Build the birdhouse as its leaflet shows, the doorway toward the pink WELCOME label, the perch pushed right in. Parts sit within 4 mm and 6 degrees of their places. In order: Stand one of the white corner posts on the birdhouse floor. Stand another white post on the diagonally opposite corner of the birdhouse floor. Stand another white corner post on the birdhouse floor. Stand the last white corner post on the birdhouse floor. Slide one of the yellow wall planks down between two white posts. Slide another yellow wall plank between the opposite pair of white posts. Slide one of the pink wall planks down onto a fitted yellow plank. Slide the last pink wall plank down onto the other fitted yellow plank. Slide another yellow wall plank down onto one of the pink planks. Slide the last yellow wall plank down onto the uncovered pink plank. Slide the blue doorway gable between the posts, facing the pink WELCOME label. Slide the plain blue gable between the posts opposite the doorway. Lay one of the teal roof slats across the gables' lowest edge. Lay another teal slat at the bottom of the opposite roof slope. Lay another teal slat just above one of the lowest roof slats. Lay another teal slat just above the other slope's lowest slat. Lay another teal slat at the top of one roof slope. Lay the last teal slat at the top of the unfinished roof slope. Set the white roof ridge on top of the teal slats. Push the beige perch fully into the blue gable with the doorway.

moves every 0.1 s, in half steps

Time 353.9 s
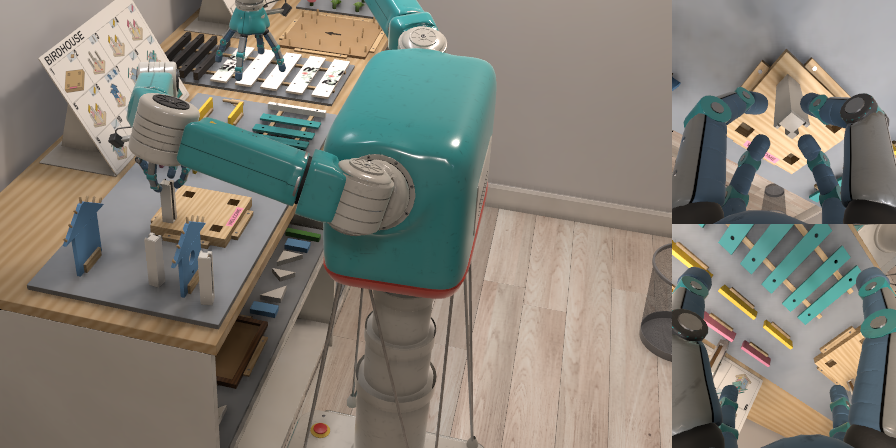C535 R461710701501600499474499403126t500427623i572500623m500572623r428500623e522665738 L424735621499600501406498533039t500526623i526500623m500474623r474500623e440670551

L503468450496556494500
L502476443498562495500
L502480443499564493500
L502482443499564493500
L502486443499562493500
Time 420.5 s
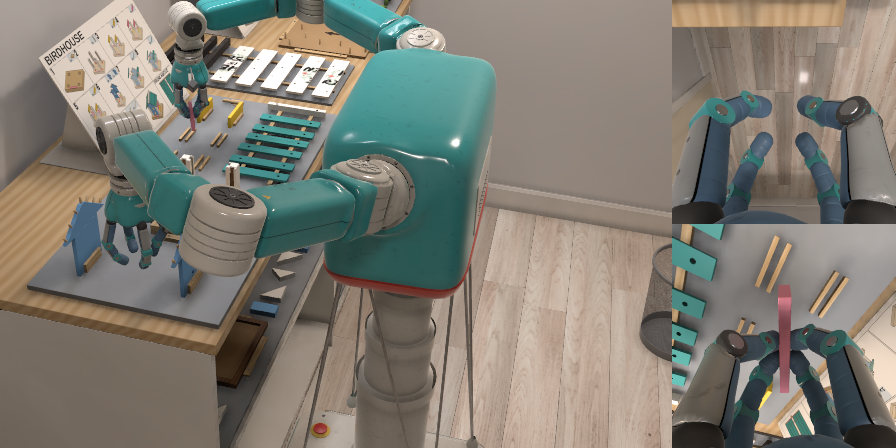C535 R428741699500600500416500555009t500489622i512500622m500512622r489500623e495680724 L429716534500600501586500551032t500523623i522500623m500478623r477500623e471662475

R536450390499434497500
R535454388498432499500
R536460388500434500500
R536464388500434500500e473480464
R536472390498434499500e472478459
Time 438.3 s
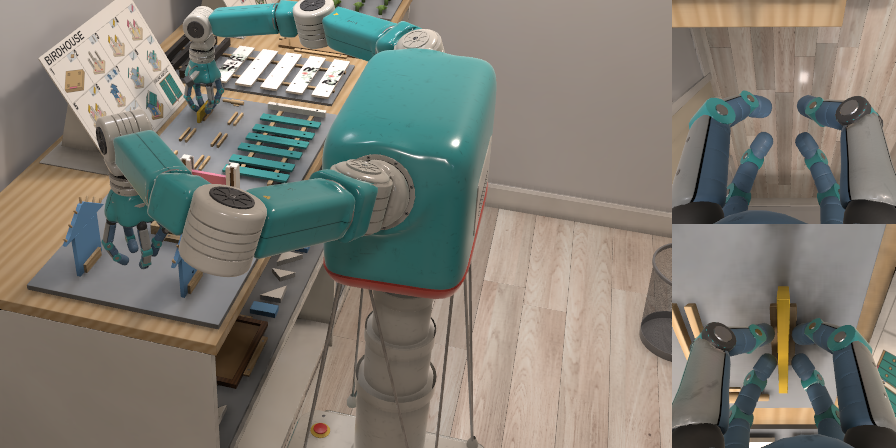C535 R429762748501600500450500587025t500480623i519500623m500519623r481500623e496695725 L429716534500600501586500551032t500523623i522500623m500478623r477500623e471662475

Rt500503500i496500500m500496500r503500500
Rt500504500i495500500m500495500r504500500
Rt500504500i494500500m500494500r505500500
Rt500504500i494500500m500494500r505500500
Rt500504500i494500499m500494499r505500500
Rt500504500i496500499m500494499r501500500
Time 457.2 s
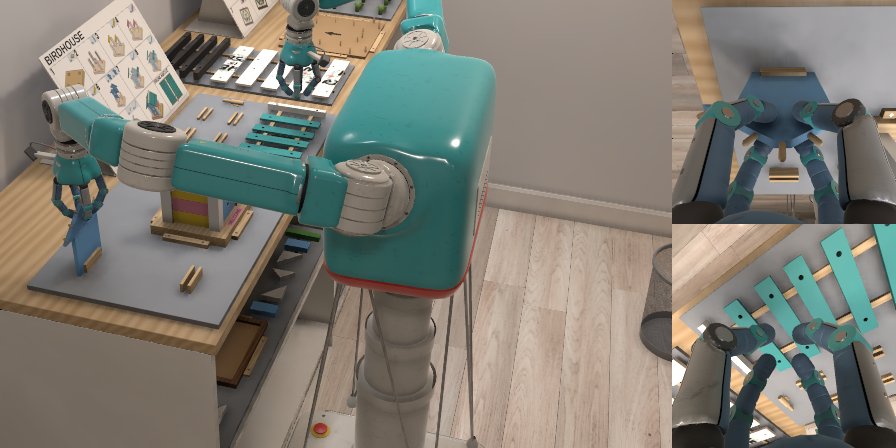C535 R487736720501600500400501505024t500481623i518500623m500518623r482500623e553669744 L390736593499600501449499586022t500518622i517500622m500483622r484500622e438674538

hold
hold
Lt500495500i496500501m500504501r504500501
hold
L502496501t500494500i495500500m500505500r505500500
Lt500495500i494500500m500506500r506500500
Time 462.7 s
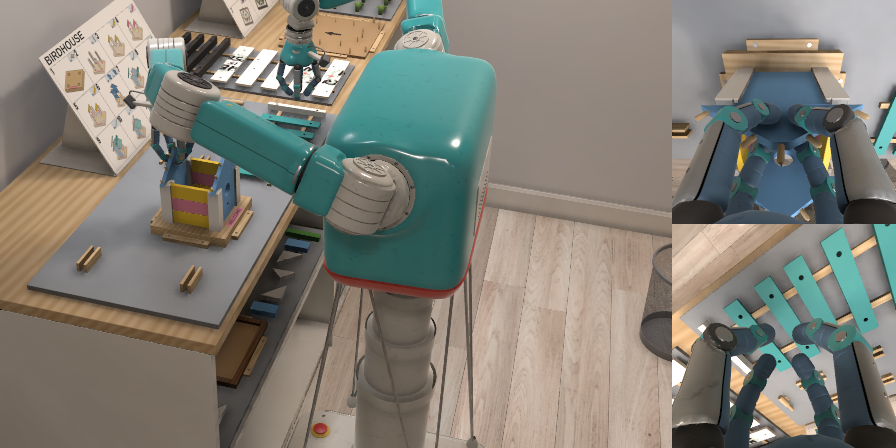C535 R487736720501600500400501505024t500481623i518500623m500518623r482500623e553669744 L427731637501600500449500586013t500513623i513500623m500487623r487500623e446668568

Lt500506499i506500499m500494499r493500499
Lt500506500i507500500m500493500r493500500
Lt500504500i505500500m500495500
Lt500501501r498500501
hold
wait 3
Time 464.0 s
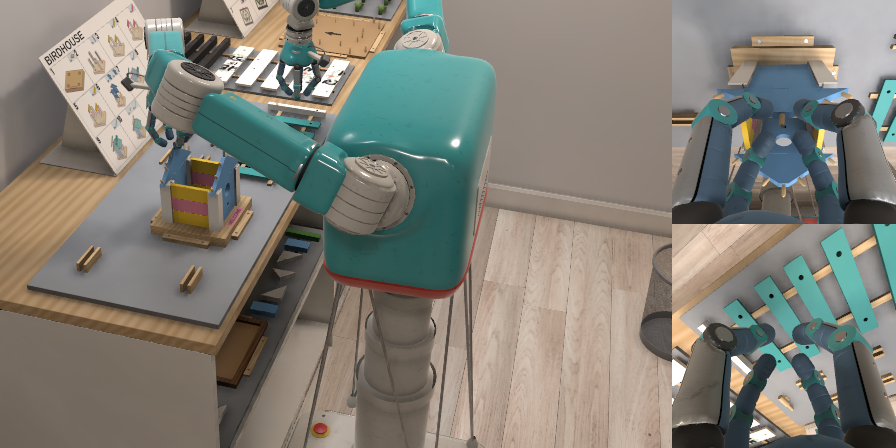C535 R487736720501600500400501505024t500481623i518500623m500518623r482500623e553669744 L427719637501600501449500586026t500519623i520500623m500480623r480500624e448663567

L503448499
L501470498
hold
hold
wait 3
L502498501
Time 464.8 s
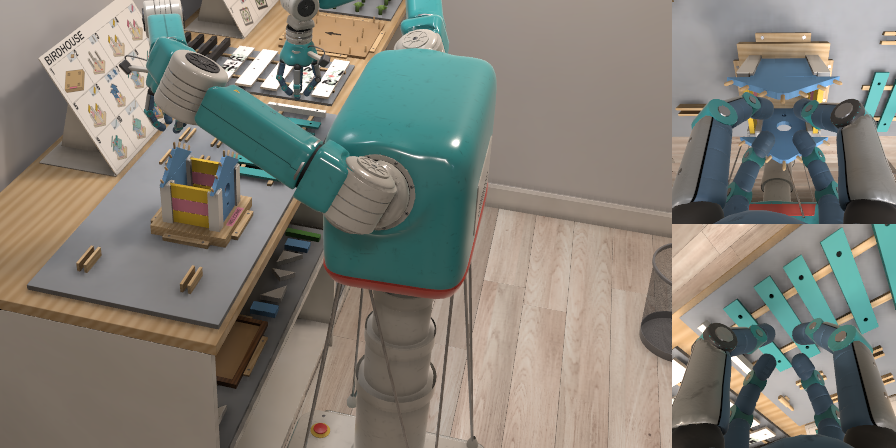C535 R487736720501600500400501505024t500481623i518500623m500518623r482500623e553669744 L427713637501600500450500586026t500519623i520500623m500480623r480500624e449660568

hold
hold
hold
B499500503
B495500512
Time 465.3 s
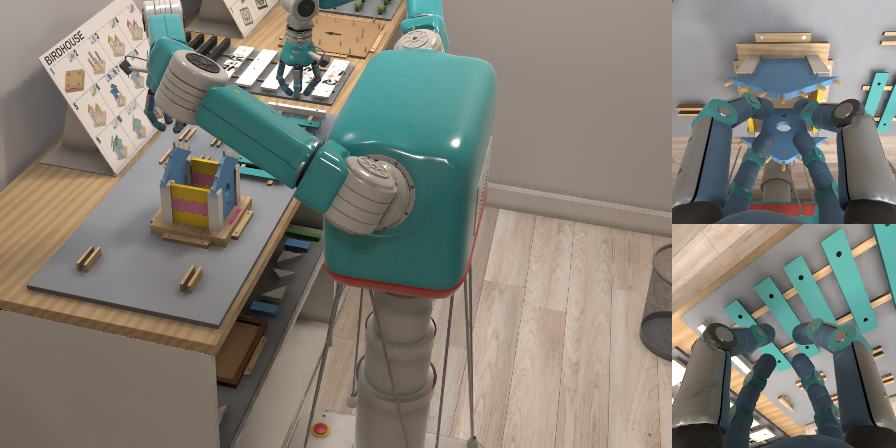C535 R487736720501600500400501505024t500481623i518500623m500518623r482500623e553669744 L427713636501600500449500586026t500519623i520500623m500480623r480500624e449660568

L503498499 B490500526
R504496497 B485500540
L504496497 B480501552
B476502563
R500498500 L499498497 B473503575
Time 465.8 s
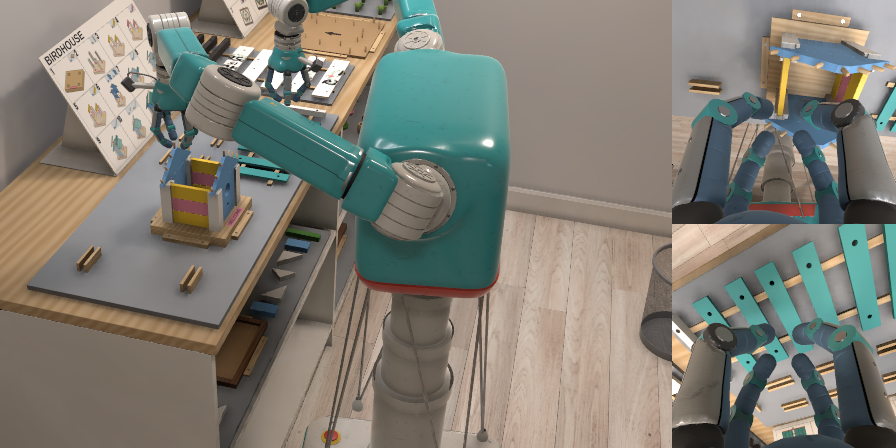C535 R480736710501600500400501491024t500481623i518500623m500518623r482500623e544669744 L433713619501600501438500578026t500519623i520500623m500480623r480500624e463660556

R499498497 B471504586
B470505596
L501498498 B470506601
R498498499 L501498498 B471507601
B474509595
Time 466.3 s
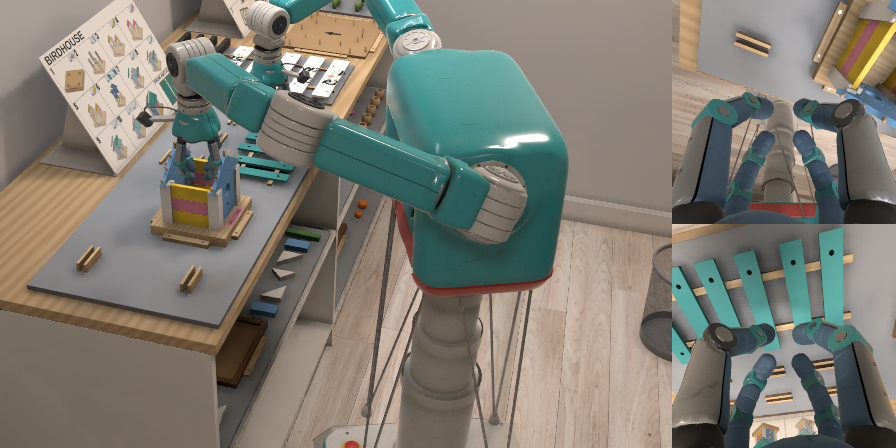C535 R470736691501600500406501467024t500481623i518500623m500518623r482500623e524670740 L447713591501600501420500561026t500519623i520500623m500480623r480500624e491660537

B478512586
B482513578
R501498503 B488514566
L499498502 B493516552
R500498500
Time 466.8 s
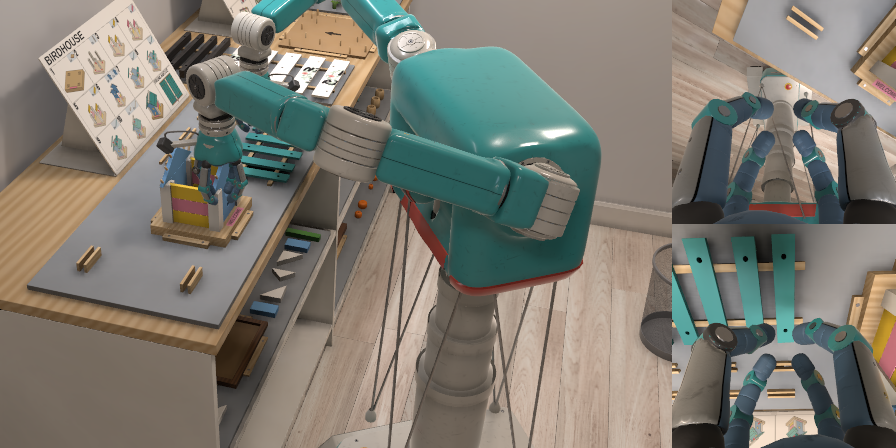C535 R464736676501600501413501452024t500481623i518500623m500518623r482500623e508670733 L457713574500600501412500547026t500519623i520500623m500480623r480500624e512660527

hold
L500498504
R503498504
hold
hold
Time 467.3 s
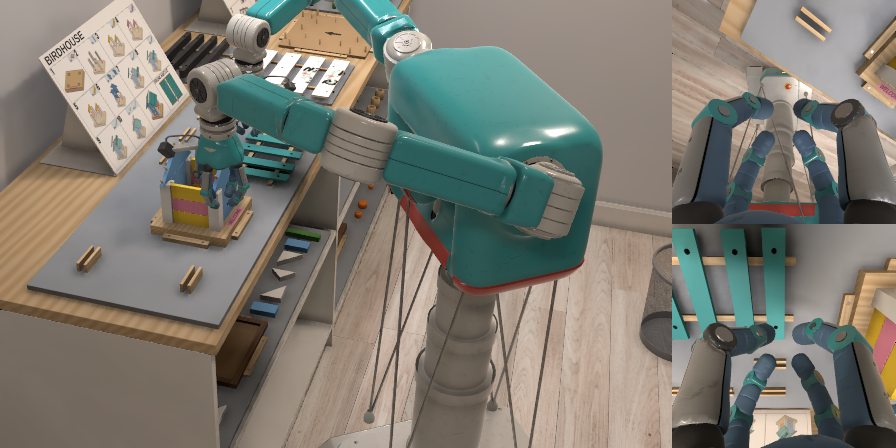C535 R462736675501600500414501450024t500481623i518500623m500518623r482500623e504669731 L458713572500600501411500545026t500519623i520500623m500480623r480500624e514660526

hold
hold
R504496500
hold
R502498501t500495500i506500500m500506500r494500500 L503494499 B500500500
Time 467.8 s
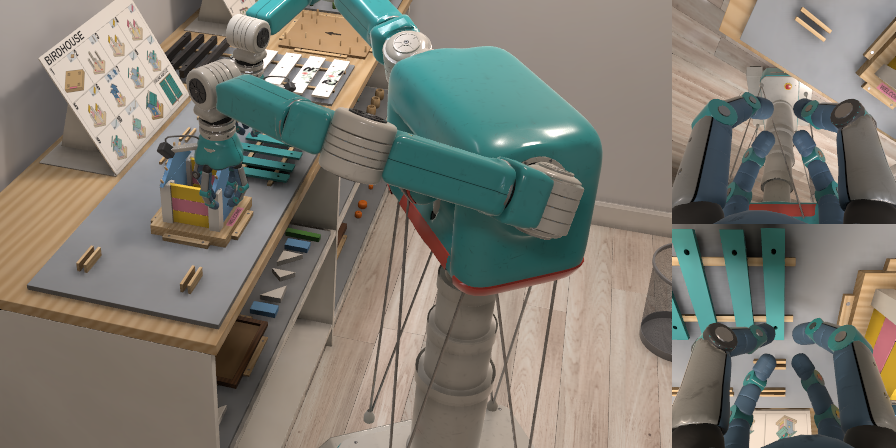C535 R462736674501600500414501450024t500481623i518500623m500518623r481500623e505669731 L458713572501600501411500545026t500519623i520500623m500480623r480500624e514660526

R503500504t500486500i514500500m500514500r486500500 L506484492
R508506506t500486500i515500500m500515500r486500500 L515470479
R511534510m500511500 L530464459
R511562510 L541464438
R510574507 L555468418
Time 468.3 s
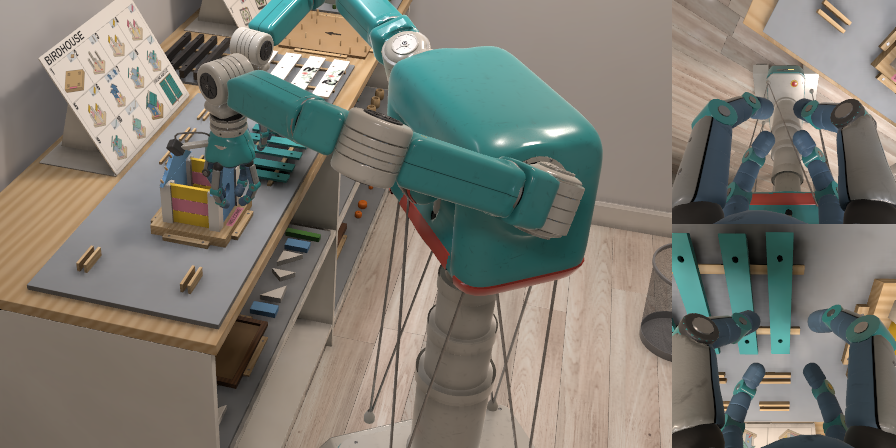C535 R464745676501600501414501449053t500467623i533500623m500533623r467500623e505671732 L465706561500600501410500545026t500519623i520500623m500480623r480500624e518655516

R510572507 L564476405
R507556504 L568484398
R504536502 L569488396500500500500
R502518501 L571492395
L570496397e582496414
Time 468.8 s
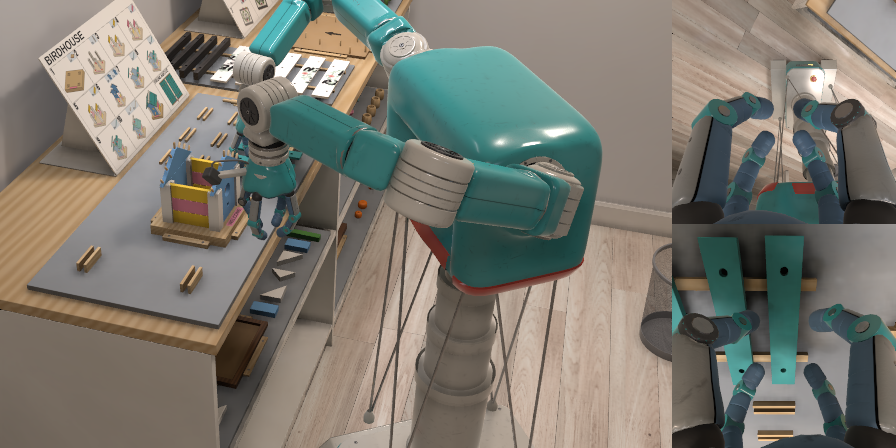C535 R465757677501600501414501449054t500466623i534500623m500534623r467500623e503675731 L481703537499600501410499544026t500519623i520500623m500480623r480500624e535651488

R502498501500502500500 L570500397e586500423
L568502398
L569506396
R501496498 L569510396498502499500
L568516398
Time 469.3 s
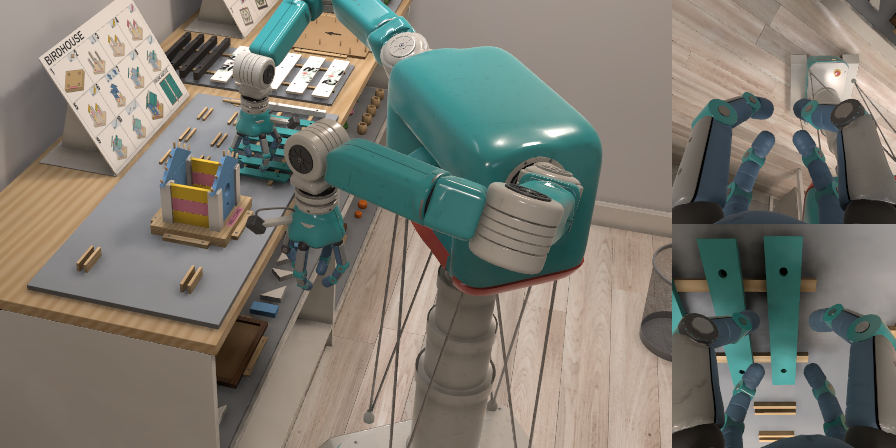C535 R465757677501600501413501450054t500466623i534500623m500534623r467500623e502675731 L501705506500600501411499545026t500519623i520500623m500480623r480500624e560654469

L564522405
L555530418500500500500
L544536435e568516481
L530536459
R500498500 L516530481
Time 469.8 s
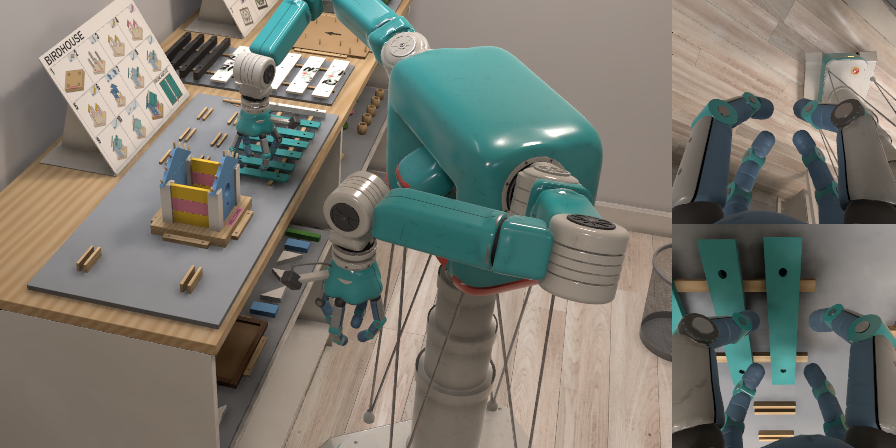C535 R465757677501600501413501450054t500466623i534500623m500534623r467500623e502675731 L513715489499600501411499545026t500519623i520500623m500480623r480500624e580659462

L505516494
hold
hold
hold
hold
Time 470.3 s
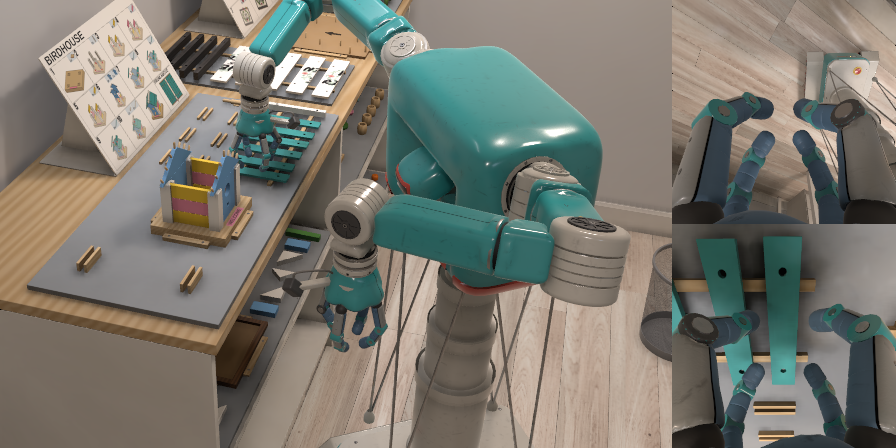C535 R465757677501600501413501450054t500466623i534500623m500534623r467500623e502675731 L513716488499600501411499545026t500519623i520500623m500480623r480500624e580660462

R502512501m500499500
R501526503500498500500t500504499i494500499m500493498r506500499
R501534503t500501500i498500500m500498500r501500500
R500530500t500504499i494500499m500494499r506500499
R501518498t500499501i501500501m500502501r498500501
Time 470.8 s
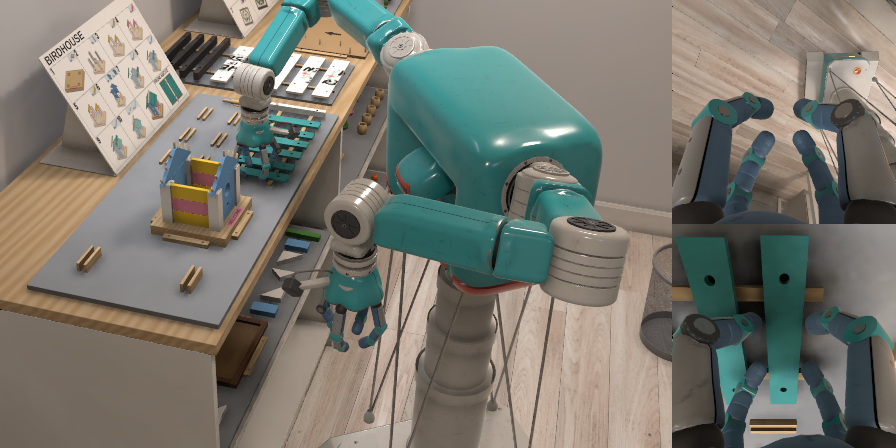C535 R465764677501600501414501449047t500469622i530500622m500529622r470500622e500678731 L513716488499600501411499545026t500519623i520500623m500480623r480500624e580660462

hold
hold
hold
Rt500505500i495500500m500495500r505500500
hold
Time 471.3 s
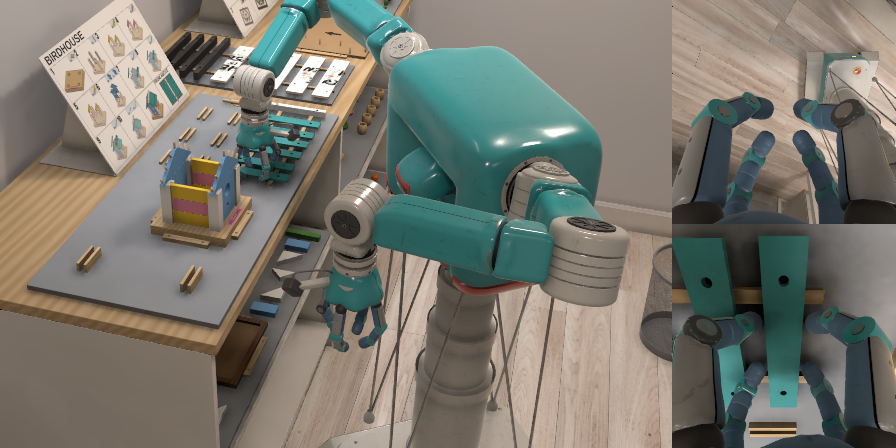C535 R465764677501600501414501450047t500470623i530500623m500530623r470500623e500678731 L513716488499600501411499545026t500519623i520500623m500480623r480500624e580660462

Rt500506500i494500500m500495500r505500500
Rt500506500i495500500m500495500r505500500
Rt500501500i499500500m500495500r506500500
Rt500503498i495500498m500495498r505500498
Rt500507497i489500496m500490496r510500496
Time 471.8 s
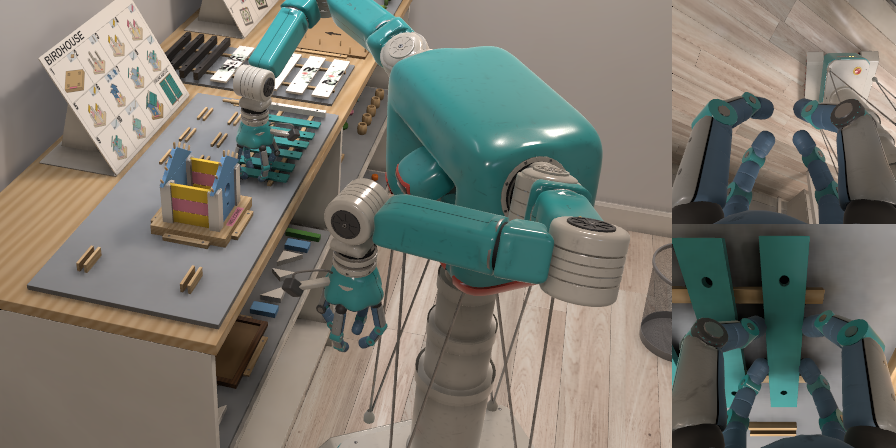C535 R465764677501600501414501450039t500474623i526500623m500526623r474500624e500678731 L513716488499600501411499545026t500519623i520500623m500480623r480500624e580660462

Rt500511495i483500493m500485493r515500493
R502490501
R502474501i486500494
R500448500502500501500t500509497
R498422495
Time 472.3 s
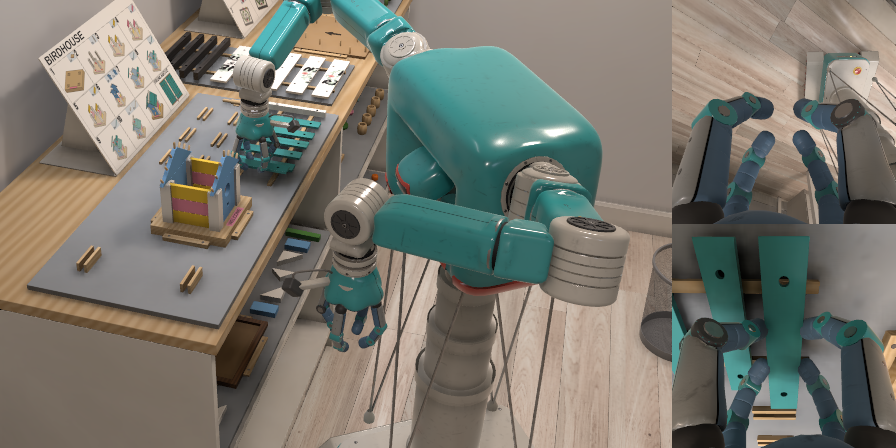C535 R465757677500600501414501449037t500475622i525500622m500525622r475500622e502676731 L513716488499600501411499545026t500519623i520500623m500480623r480500624e580660462

R496400487503500499500
R493384478505500498500
R486380466508500497500
R479388449513500496500e447484459
R470400431518500496500
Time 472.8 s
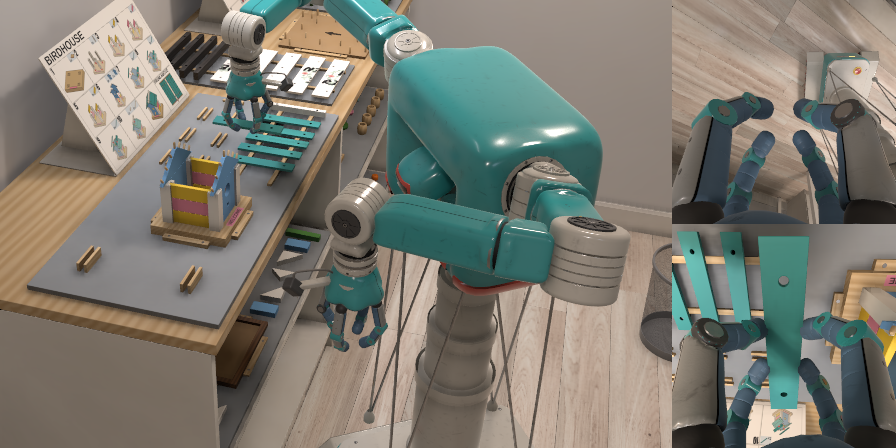C535 R461728668503600509414507450037t500475623i525500622m500525622r475500622e498670727 L513716488499600501411499545026t500519623i520500623m500480623r480500624e580660462

R463414414522500496500
R458434398523500494500
R453458389526500493500e409476357
R451480385529500492500e429454339
R450496383530500493500e450450324 L503498499
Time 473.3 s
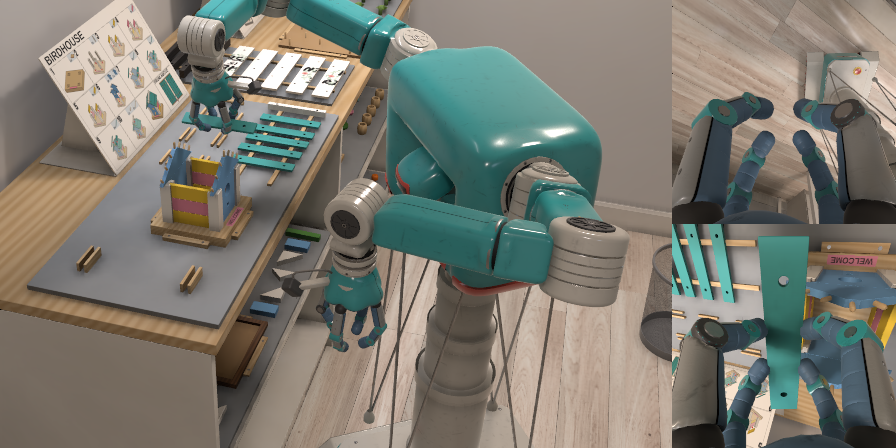C535 R448716640510594532415525453037t500475623i525500622m500525622r475500622e474664693 L513716488499600501411499545026t500519623i520500623m500480623r480500624e580660462

R451514385530500495500e470464316
R451530390530500495500e489486310
R455544403525500495500e500518323
R462554420522500496500e509546345
R474558449517498497500e509560390
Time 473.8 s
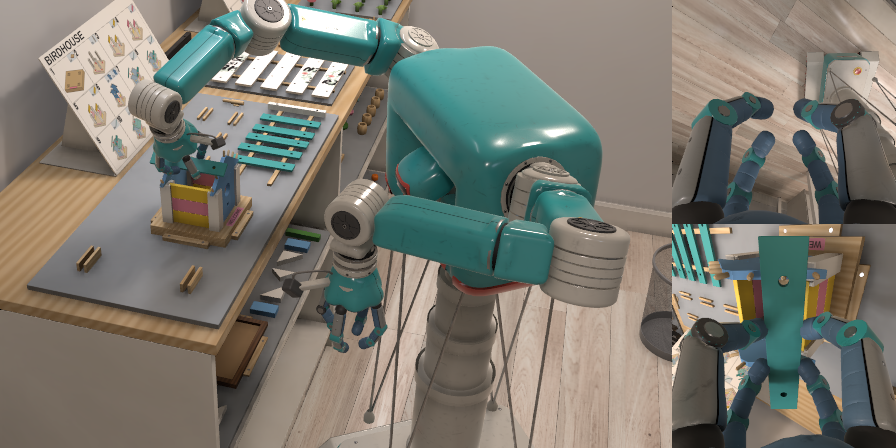C535 R437726615515583554417540462037t500475623i525500622m500525622r475500622e471664646 L513716488499600501411499545026t500519623i520500623m500480623r480500624e580660462

R489552478510498498500
R496536498
R500516504
hold
hold
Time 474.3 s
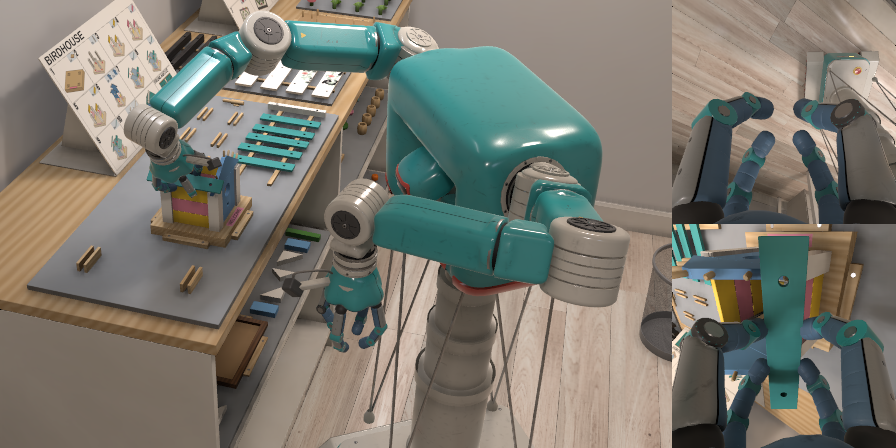C535 R436732614515581556417541462037t500475623i525500622m500525622r475500622e471671639 L513716488499600501411499545026t500519623i520500623m500480623r480500624e580660462

hold
R500504504
R499510506499502497500
R499510506
R502508505
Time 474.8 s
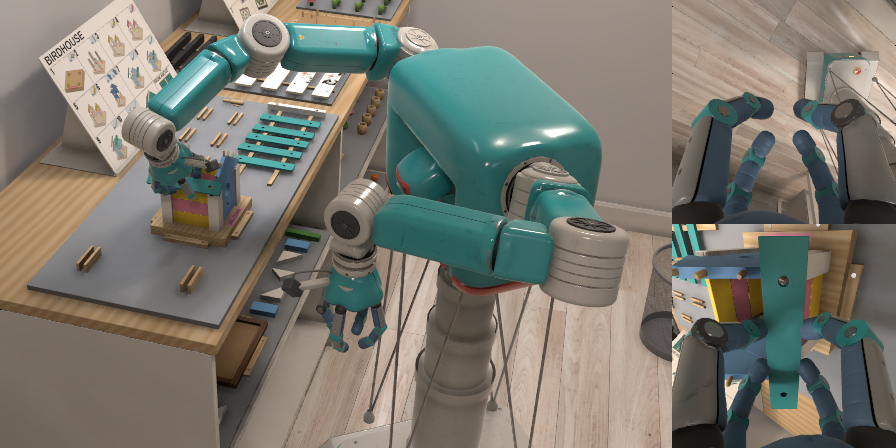C535 R435735615517581556417542463037t500475623i525500622m500525622r475500622e471673640 L513716488499600501411499545026t500519623i520500623m500480623r480500624e580660462

R505508507
R504508509
R503508508
R503506508
R502502505
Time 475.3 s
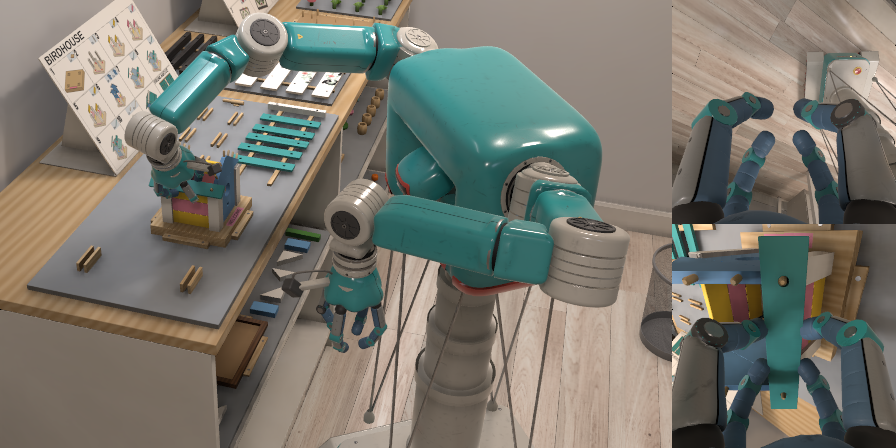C535 R436737617517581556417542463037t500475623i525500622m500525622r475500622e470673642 L513716488499600501411499545026t500519623i520500623m500480623r480500624e580660462

hold
hold
hold
Rt500507498i490499497m500491497r510499497
Rt500502499i497500499m500497499r503500499
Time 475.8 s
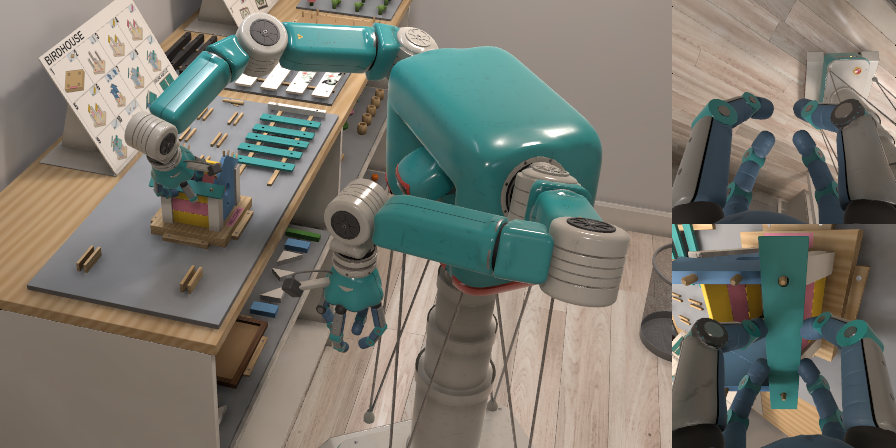C535 R436737617517581556417542463037t500475623i525500623m500525622r475500623e470674642 L513716488499600501411499545026t500519623i520500623m500480623r480500624e580660462

Rt500499500i501500500m500501500r499500500
R502498501t500498500i502500500m500502500r498500500
Rt500497500i502500500m500502500r498500500
Rt500498500
Rm500501500
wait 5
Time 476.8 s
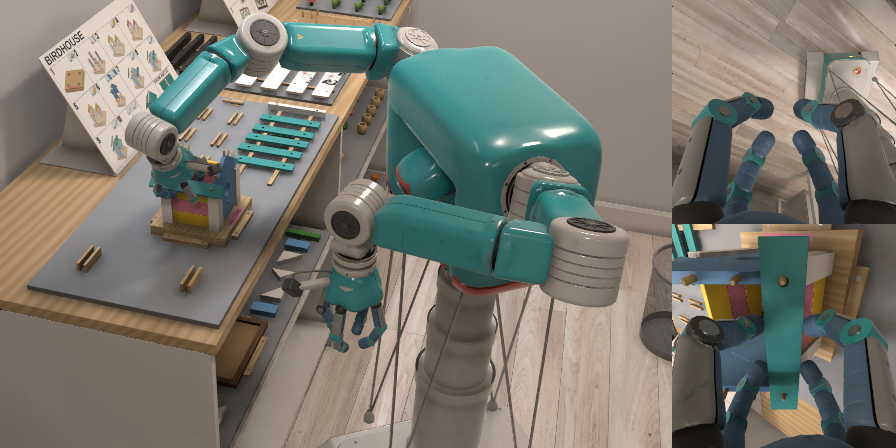C535 R436737617517581556417542463044t500471623i528500623m500528623r472500623e470674642 L513716488499600501411499545026t500519623i520500623m500480623r480500624e580660462

R500484491t500496500i504500500m500504500r496500500
R498468486i505500500m500505500r495500500
R502442487497500501500t500496500
R506424501496500503500i503500500e508450511
R517414533489500504500
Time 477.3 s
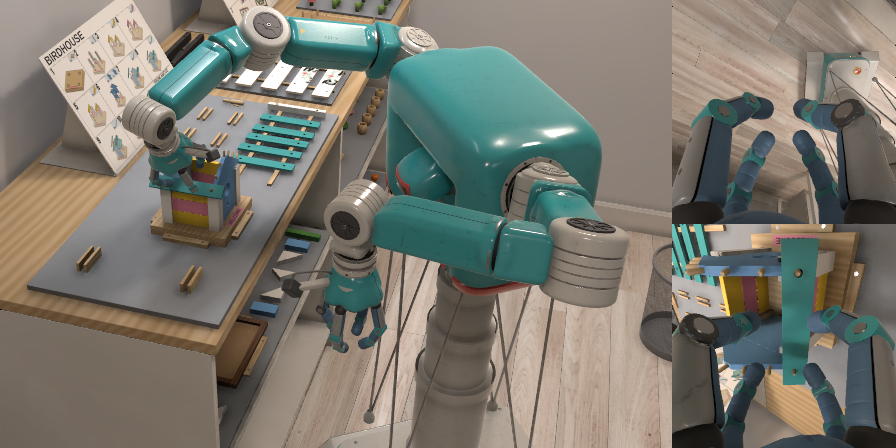C535 R435727615516582555417541462053t500467623i533500623m500533623r467500623e471668641 L513716488500600501411499545026t500519623i520500623m500480623r480500624e580660462

R531418563484500505500r499500500
R541440591479500505500
R548470605477500506500
R550496613475500505500e531468664
R550512613475500505500e543484659
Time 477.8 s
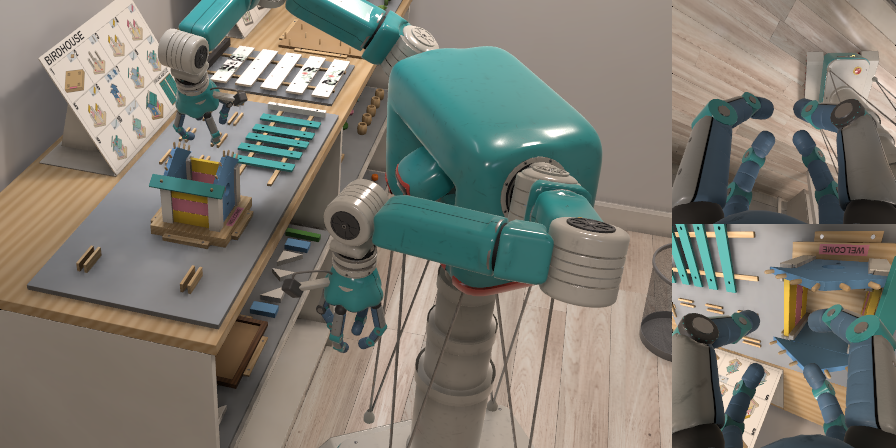C535 R444715635511591540415530456053t500466623i533500623m500533623r466500623e475651679 L513716488500600501411499545026t500519623i520500623m500480623r480500624e580660462

R549526610475500505500
R547534607477500506500
R547544607478500504500
R544550603480500503500
R541558597482500504500
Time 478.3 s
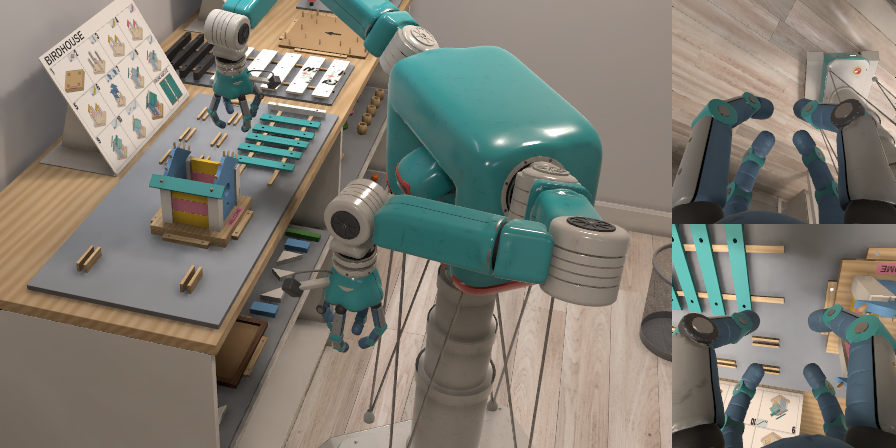C535 R457724663506598519414514451053t500466623i533500623m500533623r466500623e492657716 L513716488500600501411499545026t500519623i520500623m500480623r480500624e580660462

R539568591481500506500
R536578583482500504500
R532584574485500503500
R523582552489500504500
R516576535492500503500
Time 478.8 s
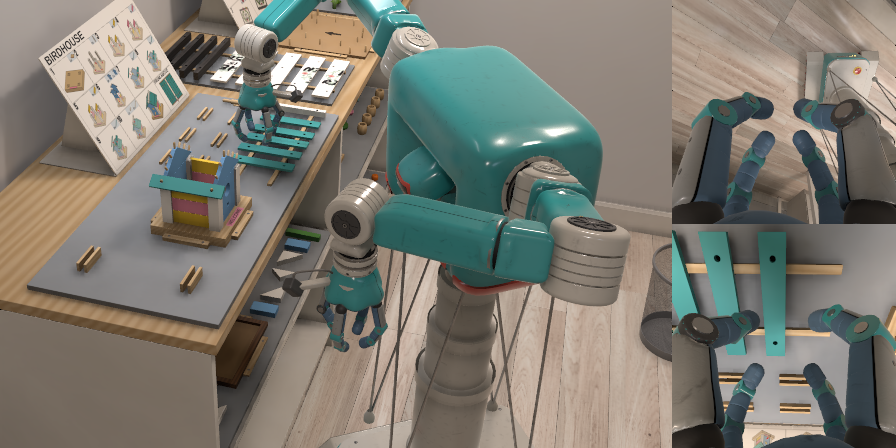C535 R467747686501600503413502450054t500466623i533500623m500533623r466500623e511666734 L513716488499600501411499545026t500519623i520500623m500480623r480500624e580660462

R508558520
R504540511
R503520504
hold
hold
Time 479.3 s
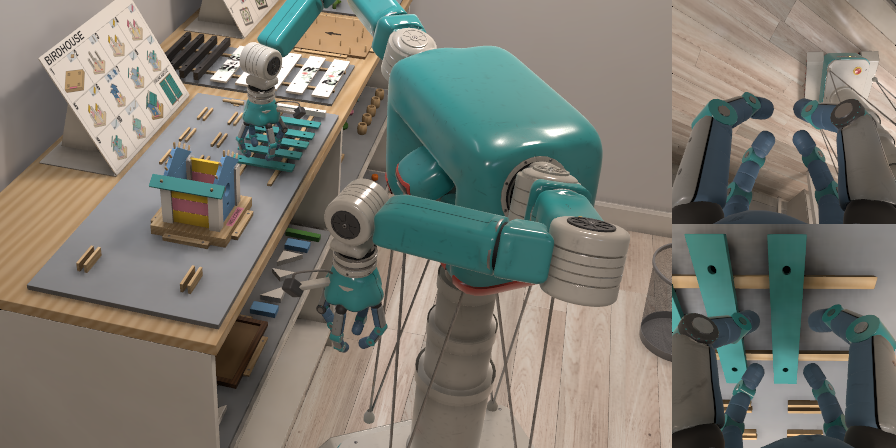C535 R468757689501600501413501450054t500466623i533500623m500533623r466500623e511668734 L513716488499600501411499545026t500519623i520500623m500480623r480500624e580660462

hold
hold
hold
R499498497
hold
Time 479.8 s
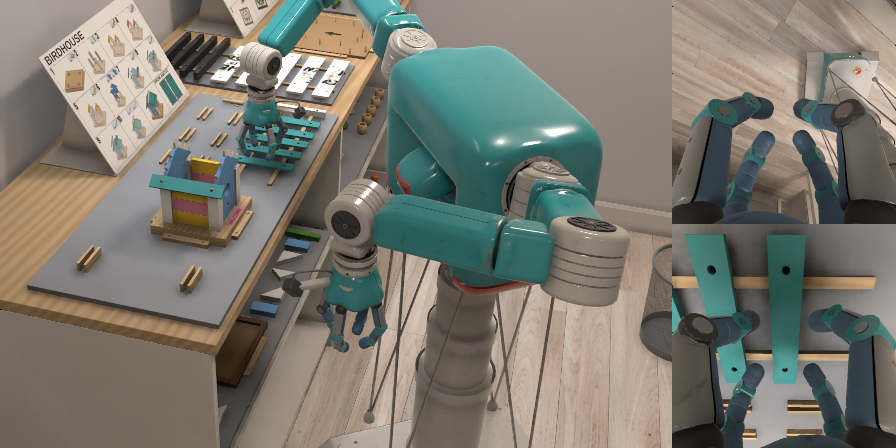C535 R468757688501600501414501450054t500466623i533500623m500533623r466500623e510668734 L513716488499600501411499545026t500519623i520500623m500480623r480500624e580660462

hold
hold
R504512502t500502500i497500500m500498500r503500500
R504526502498500499500t500506499i491500498m500492499r509500498
R502532501t500502500i497500500m500497500r503500500
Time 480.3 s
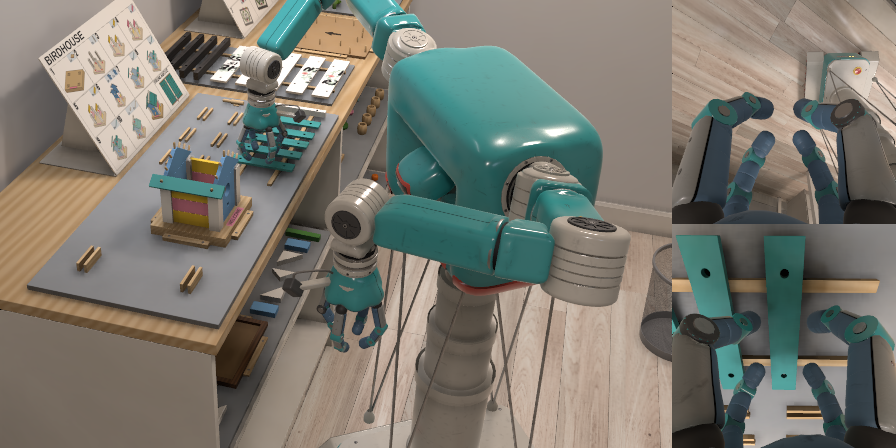C535 R468759688501600501414501450052t500467623i532500623m500532623r468500623e509668733 L513716488499600501411499545026t500519623i520500623m500480623r480500624e580660462

R500530500t500499500i501500500m500501500r499500500
R502518501i504500501r496500501
Rm500503501
hold
hold
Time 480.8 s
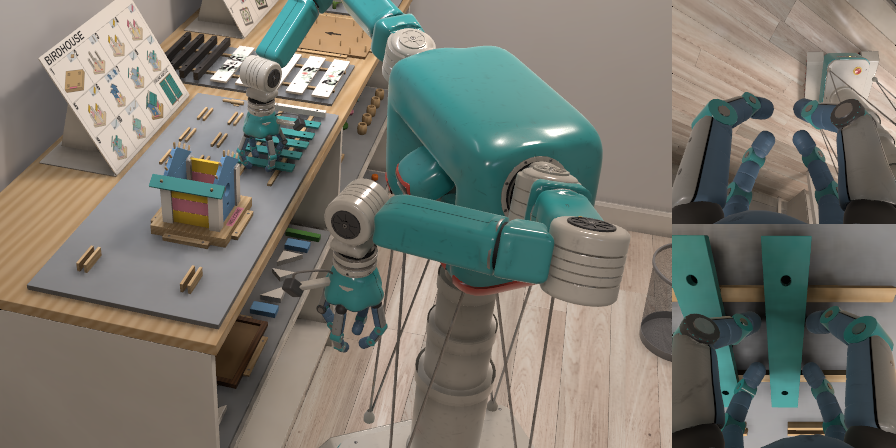C535 R468764689501600501414501450051t500468623i532500623m500532623r468500623e507669733 L513716488499600501411499545026t500519623i520500623m500480623r480500624e580660462

Rt500503500i496500500m500496500r504500500
Rt500504500i495500500m500495500r505500500
Rt500504500i495500500m500495500r505500500
Rt500504500i495500500m500495500r505500500
Rt500504500i495500500m500495500r505500500
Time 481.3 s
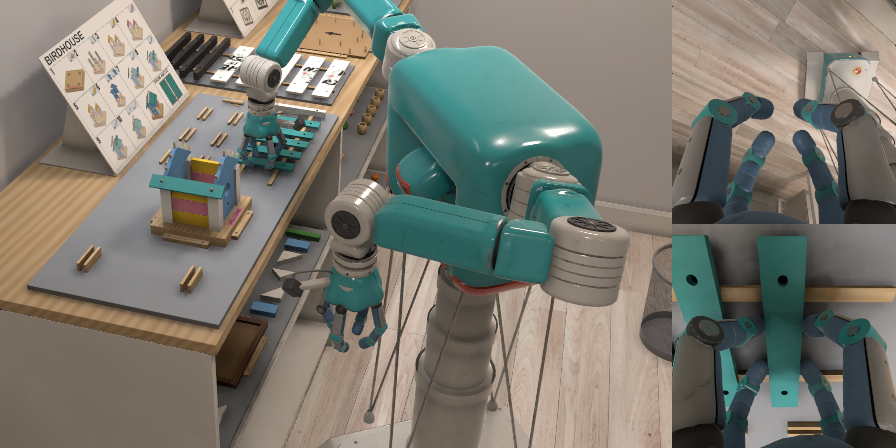C535 R468764689501600501414501450043t500472623i527500623m500528623r473500623e507669733 L513716488499600501411499545026t500519623i520500623m500480623r480500624e580660462

Rt500502501i499500500m500499500r501500500
Rt500503499i494500498m500494498r506500498
Rt500507497i489500495m500488495r512500495
R500496500t500510495i484500493m500484493r516500493
R501480498t500509496i486500494r515500494
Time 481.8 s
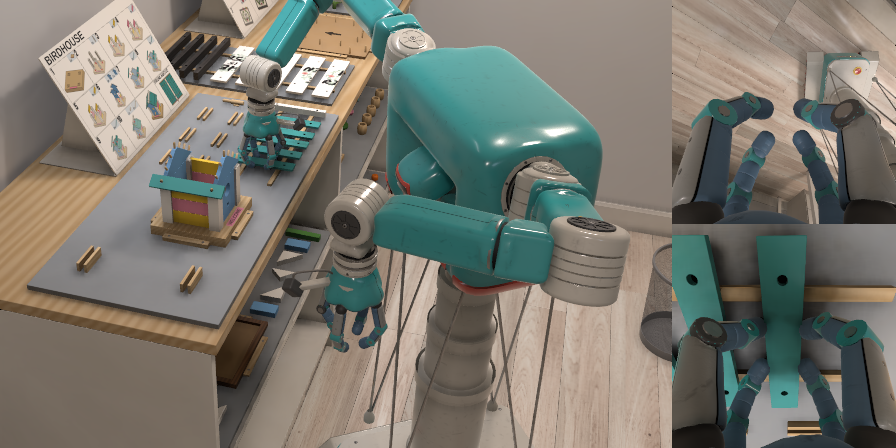C535 R468764689501600501414501450038t500474623i524500622m500525622r475500623e507669733 L513716488499600501411499545026t500519623i520500623m500480623r480500624e580660462

R499460497497500501500i487500495m500487495
R491436487492500503500
R480418472484500505500
R467408450471500508500
R456408433460500509500
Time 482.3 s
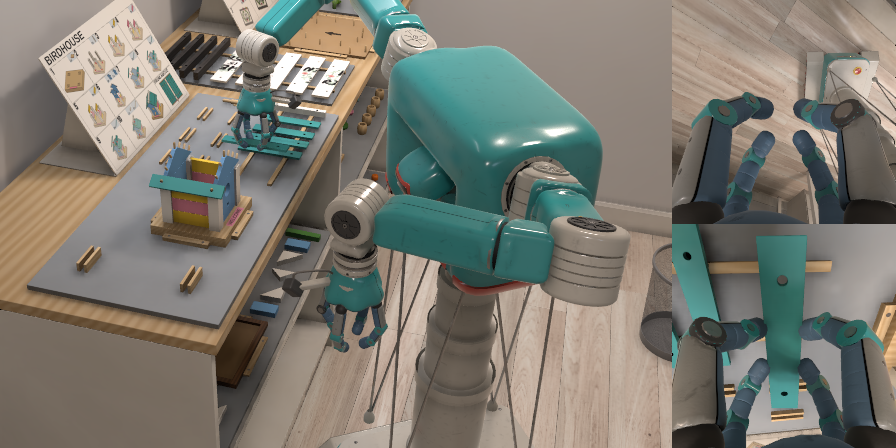C535 R465749684498600492413494450037t500474622i524500622m500525622r475500622e513667735 L513716488499600501411499545026t500519623i520500623m500480623r480500624e580660462

R447418419453500512500
R442430415453500512500
R444448416456500511500
R452466422461500510500e466490478
R467490441474500507500
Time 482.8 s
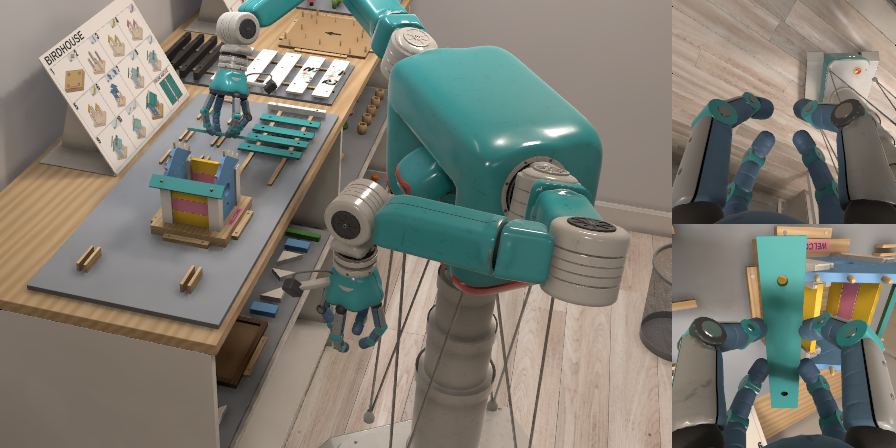C535 R449731659488586450416465459037t500474622i524500622m500525622r475500622e507665731 L513716488499600501411499545026t500519623i520500623m500480623r480500624e580660462

R481506461487500504500
R494512481495500502500
hold
hold
hold
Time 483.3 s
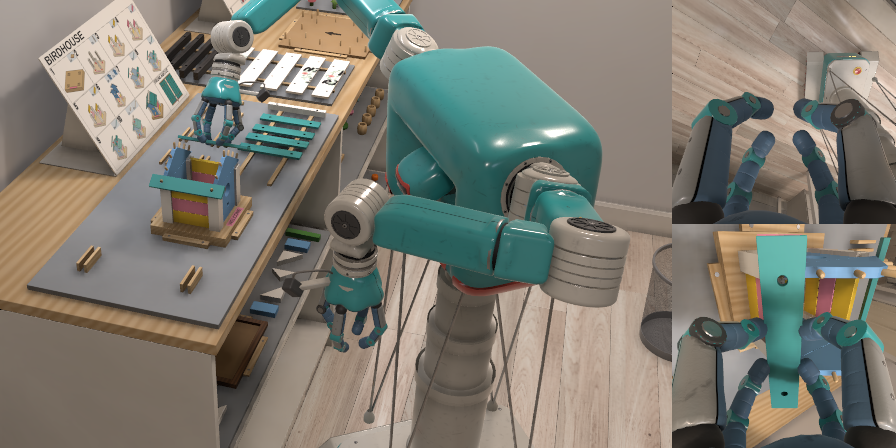C535 R446732653486583445416461462037t500474622i524500622m500525622r475500622e504665729 L513716488499600501411499545026t500519623i520500623m500480623r480500624e580660462

hold
hold
hold
R501498503
hold
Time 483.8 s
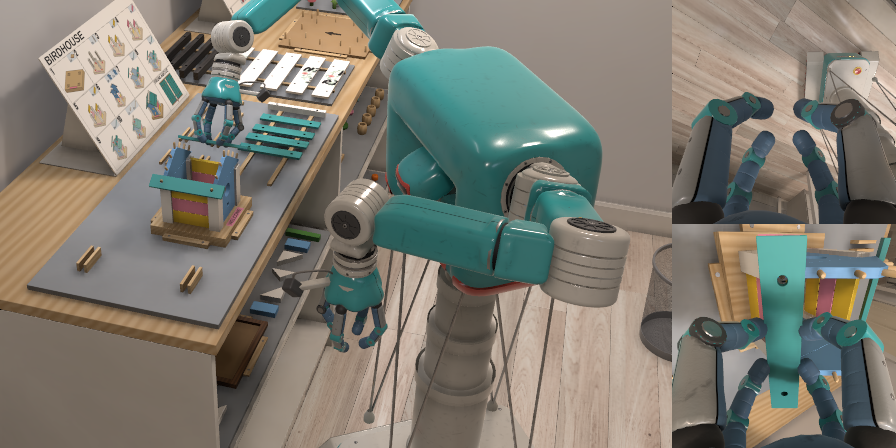C535 R446732654486583445416461462037t500474622i524500622m500525622r475500622e504665729 L513716488499600501411499545026t500519623i520500623m500480623r480500624e580660462

R502496501
hold
hold
R501502498
R500508496498502499500t500509497i488499496m499487496r514499495
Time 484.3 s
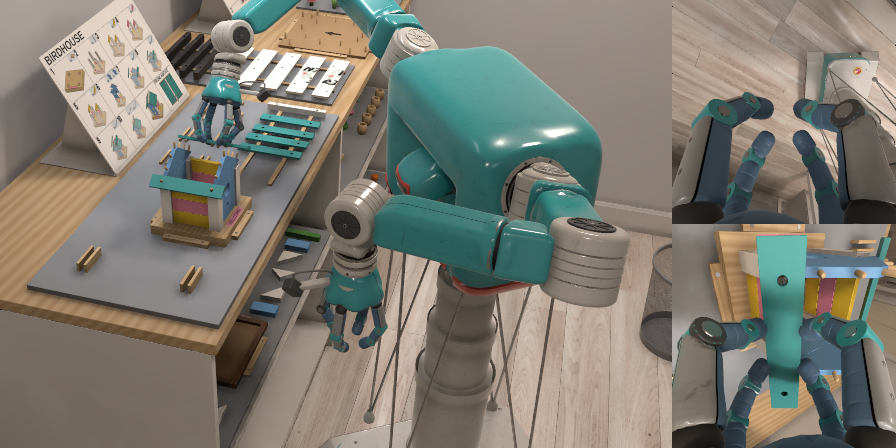C535 R446733654486583445416461462037t500474622i524500622m500525622r475500622e504665729 L513716488499600501411499545026t500519623i520500623m500480623r480500624e580660462

R499510493
R499508493
R499506493
R499506493i487499496m499486495r514499495
R499508493
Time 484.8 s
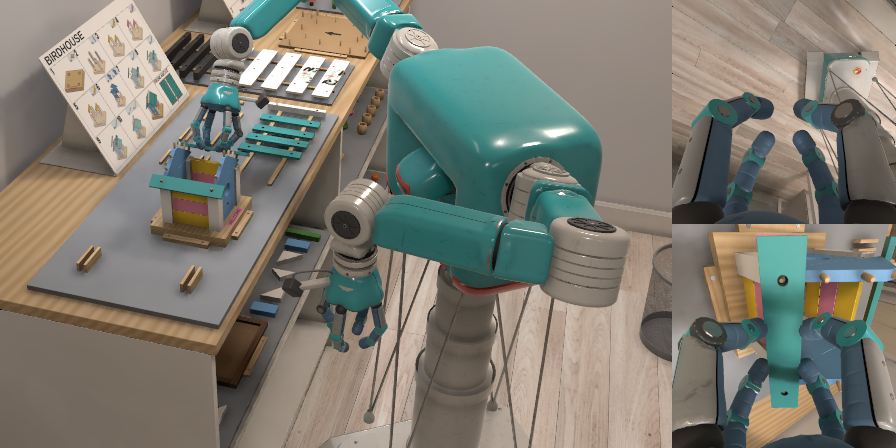C535 R445735652486582445416461463037t500474622i524500623m500525623r475500622e501665728 L513716488499600501411499545026t500519623i520500623m500480623r480500624e580660462

R498508495
hold
R503500499i487499495m499487495r514499495
R503498499
hold
